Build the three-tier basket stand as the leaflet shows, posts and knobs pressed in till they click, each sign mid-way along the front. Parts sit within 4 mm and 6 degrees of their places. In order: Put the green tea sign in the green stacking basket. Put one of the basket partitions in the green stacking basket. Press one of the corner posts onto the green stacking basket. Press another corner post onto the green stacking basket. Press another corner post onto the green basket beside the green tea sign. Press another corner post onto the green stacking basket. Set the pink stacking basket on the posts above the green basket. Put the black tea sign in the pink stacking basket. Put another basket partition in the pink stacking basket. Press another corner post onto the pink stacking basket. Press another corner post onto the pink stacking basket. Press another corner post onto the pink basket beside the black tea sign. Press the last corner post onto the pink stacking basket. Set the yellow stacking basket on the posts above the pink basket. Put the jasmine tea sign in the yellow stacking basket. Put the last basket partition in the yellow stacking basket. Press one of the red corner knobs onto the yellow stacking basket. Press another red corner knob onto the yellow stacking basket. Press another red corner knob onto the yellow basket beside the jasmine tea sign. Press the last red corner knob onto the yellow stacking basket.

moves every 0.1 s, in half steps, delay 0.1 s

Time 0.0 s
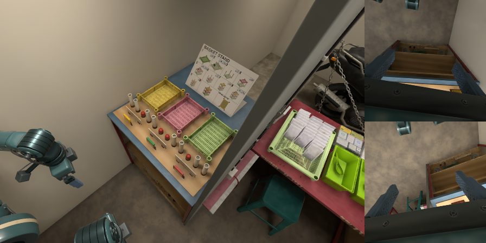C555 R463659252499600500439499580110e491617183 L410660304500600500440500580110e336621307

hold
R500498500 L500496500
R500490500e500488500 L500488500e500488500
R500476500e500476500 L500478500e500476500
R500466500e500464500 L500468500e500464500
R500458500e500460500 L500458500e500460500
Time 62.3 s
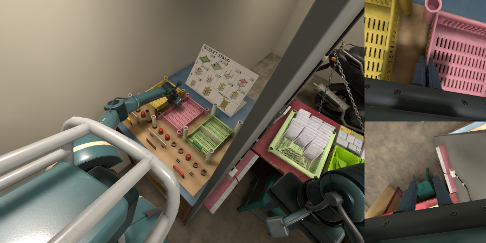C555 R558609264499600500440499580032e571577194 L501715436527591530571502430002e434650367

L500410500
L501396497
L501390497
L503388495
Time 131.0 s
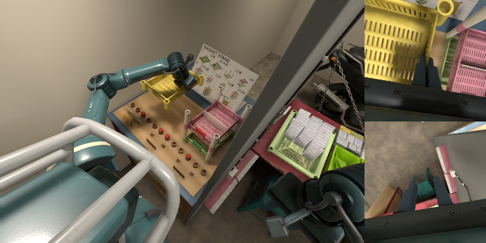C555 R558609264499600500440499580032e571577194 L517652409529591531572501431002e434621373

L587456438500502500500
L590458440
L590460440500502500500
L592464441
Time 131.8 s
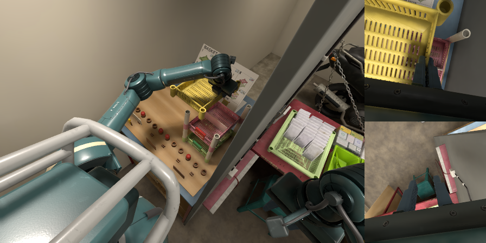C555 R558609264499600500440499580032e571577194 L556639385529591529571500429002e471614366

L534540495
L509532503
L501512504
hold
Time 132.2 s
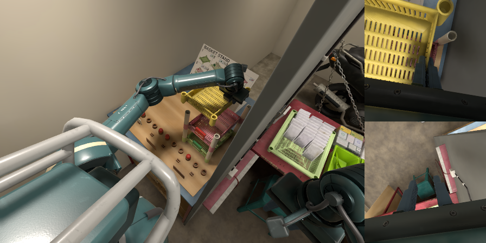C555 R557609265499600500440499580032e571577194 L562645384529591530571500429002e475616364

hold
L511500469502500499500
L523500442
L525502440
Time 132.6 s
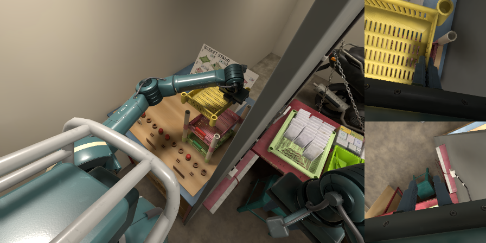C555 R557609265499600500440499580032e571577194 L564645380530590530571500429002e477616363

L516506459
L508512480
L502514493
L500516500
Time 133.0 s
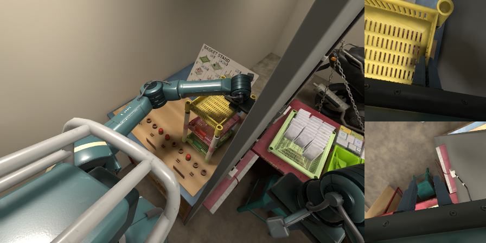C555 R558609264499600500440499580032e571577194 L567647373530590530571500429002e479617361

L500518500
L500520500
L498518501
L498510501
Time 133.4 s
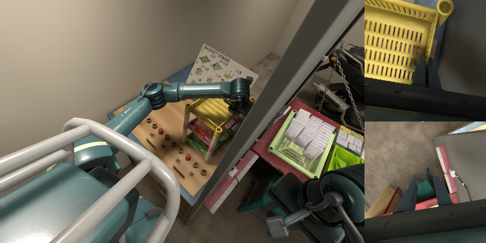C555 R558609264499600500440499580032e571577194 L567650373529591530571501429002e479619362

L500506500
hold
hold
L500500500500500500500
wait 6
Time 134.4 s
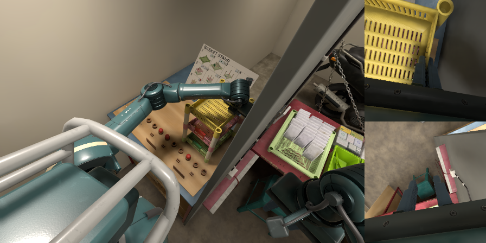C555 R558609264499600500440499580032e571577194 L567651373529591531571501429002e479619361

hold
L500500500500500500529
hold
hold
hold
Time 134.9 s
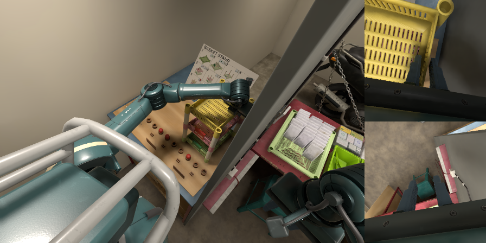C555 R557609264499600500440499580032e571577194 L567651373529591531571501429026e479619361

hold
hold
L500494500
L500472500499500498500
L498444501
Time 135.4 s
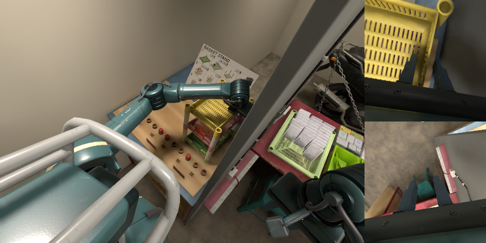C555 R558609264499600500440499580032e571577194 L567650373529591530571501429031e479618361

L490416503500504500500
L475406506500510500500
L445418513500518500500
L418444520501526502500
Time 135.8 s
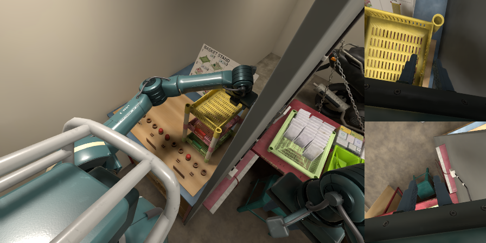C555 R558609264499600500440499580032e571577194 L564633373531591529567500426031e475610363

L400472523501530502500
L392496524501534502500
L390514525501534504500
L392524524499534504500
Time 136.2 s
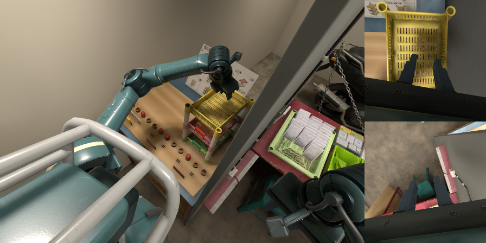C555 R558609264499600500440499580032e571577194 L543628378536591522549501413031e454613372

L394532523499534504500
L396536523499534504500
L396538523499534504500
L396540523499534503500
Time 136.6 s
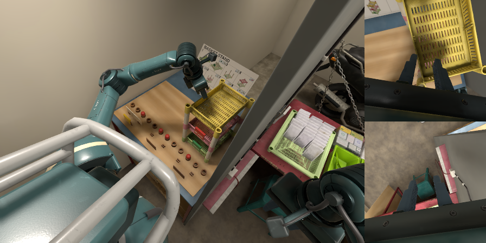C555 R558609264499600500440499580032e571577194 L521634382538592513527502404031e431618373

L398544522499534503500
L398546522499532503500
L400546522501532504500
L400546523501532504500
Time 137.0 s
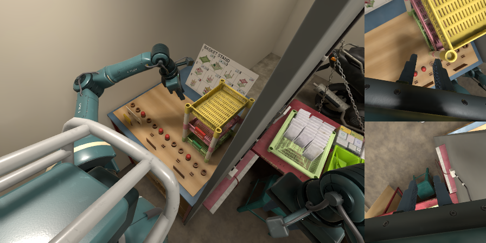C555 R558609264499600500440499580032e571577194 L500643387539592503503502400031e408620368

L402546521499532503500
L400548523499532503500
L400550523501532502500
L402552523501532502500
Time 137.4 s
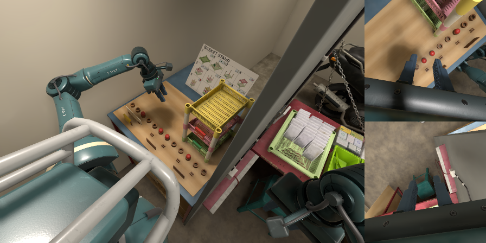C555 R557609264499600500440499580032e571577194 L479653391537593495480502402031e392616359

L404554520499532503500
L404558520499530504500
L406562522501530504500e471492474
L408564521501530502500
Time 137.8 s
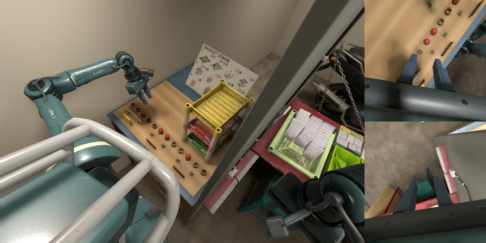C555 R558609264499600500440499580032e571577194 L459664395533593486460501409031e384613352

L412568522501528502500
L414572521501528502500
L420578519501526502500
L426584517501524502500
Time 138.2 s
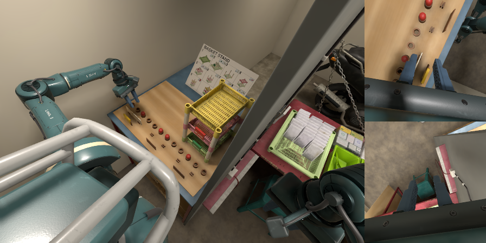C555 R557609264499600500440499580032e571577194 L440679399529594480442501419031e382612350

L435592514501520502500
L447596513501518502500
L465602509501512502500
L480600504500506500500
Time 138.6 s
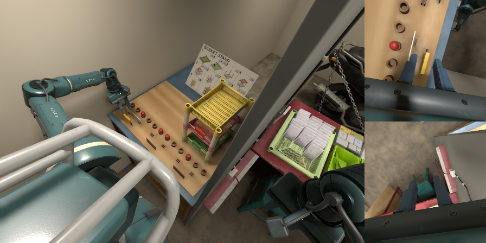C555 R557609264499600500440499580032e571577194 L427698402525594476431500428031e386615354

L492584501
L496562501
L500534500
hold
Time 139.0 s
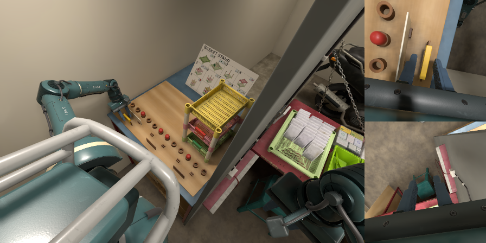C555 R557609264499600500440499580032e571577194 L425714402525594476430500429031e391619358

hold
hold
L500500500500500500468
L500500500
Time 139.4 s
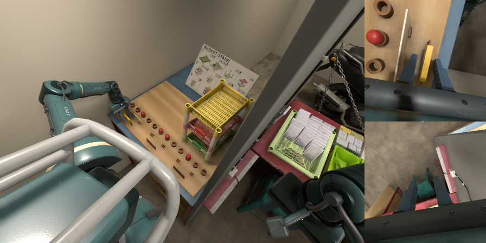C555 R558609264499600500440499580032e571577194 L425714402525594476430500429027e391619358

hold
hold
hold
hold
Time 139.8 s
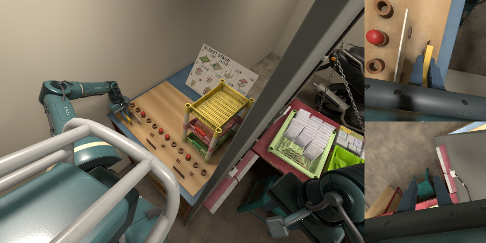C555 R558609264499600500440499580032e571577194 L425714402524594476430500429009e391619358

L500492500
L500468500
L504438499
L517414493
L535404485500502500500e468482472
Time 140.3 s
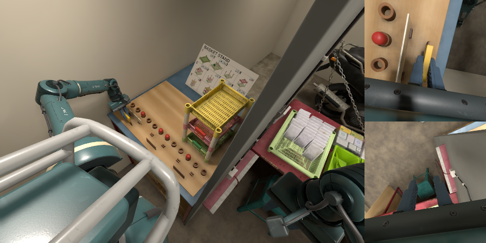C555 R557609264499600500440499580032e571577194 L426706402524594476430500429009e387615355

L552408477
L565414473
L572420469
L575422465500500500500
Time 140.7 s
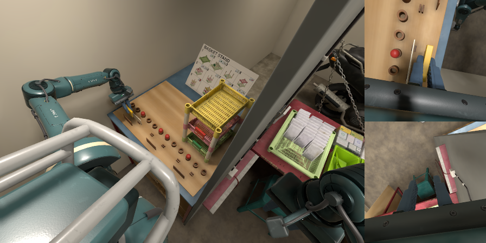C555 R557609264499600500440499580032e571577194 L438687397524594476429500429009e383613352

L577424465
L579426464
L581428466
L583430465
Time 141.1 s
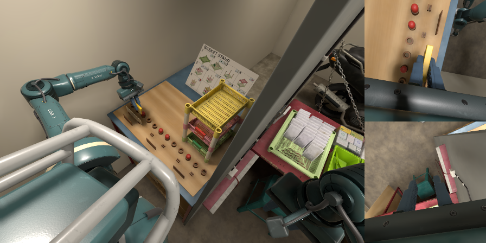C555 R557609264499600500440499580032e571577194 L454671390524594476430500429009e386614354

L583432463
L583432463500502500500
L583432463
L583434465
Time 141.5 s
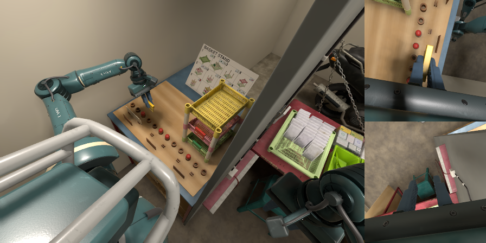C555 R557609264499600500440499580032e571577194 L471657383524594476429500429009e395618361

L585434464
L585436464
L586436462e587496535
Re500496500 L586438462e591488530
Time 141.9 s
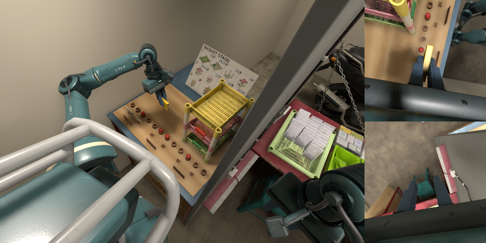C555 R557609264499600500440499580032e571577194 L489643376524594476429500430009e412619369

L586442462e597486521
L590446461e600486516
L594450459e606476510
L594462459
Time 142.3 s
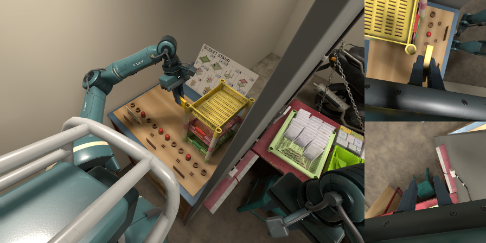C555 R558609264499600500440499580032e571577194 L508631368524594476429500430009e433615373

L592486460
L581514466
L552538479
L520548491
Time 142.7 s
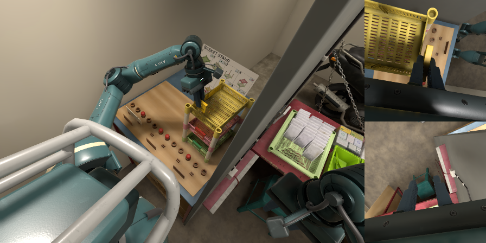C555 R558609264499600500440499580032e571577194 L526630361524594476429500430009e448615373

L502534499
hold
L500500500
hold
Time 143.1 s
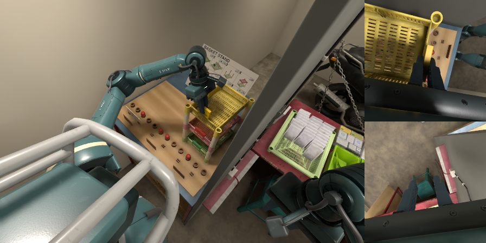C555 R557609264499600500440499580032e571577194 L527636360524594476429500430009e447617373

L500500500
L501504497
L503508495
L504510494500502500500
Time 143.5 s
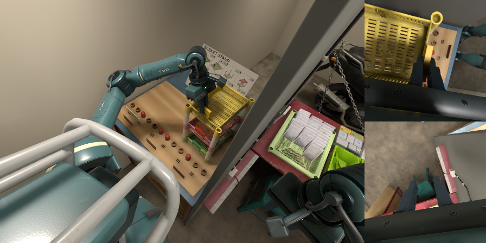C555 R557609264499600500440499580032e571577194 L528636360524594476429500430009e447617373

L503510497
L502512499
L500512500
L501512502
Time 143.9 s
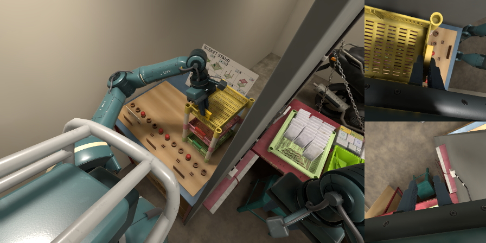C555 R558609264499600500440499580032e571577194 L528639359524594476428500430009e447618373

L503512503
L503512503
L503510501
L500510500
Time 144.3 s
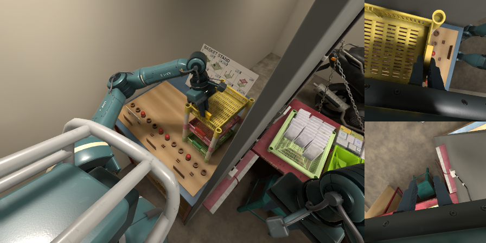C555 R558609264499600500440499580032e571577194 L529641360524594476428500430009e447619373

L500512500
L500514500
L500512500
L498512501
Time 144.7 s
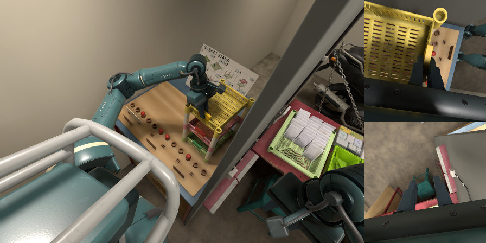C555 R558609264499600500440499580032e571577194 L529644360524594476428500430009e446620373

L500512500
L500512500
L500508500
hold
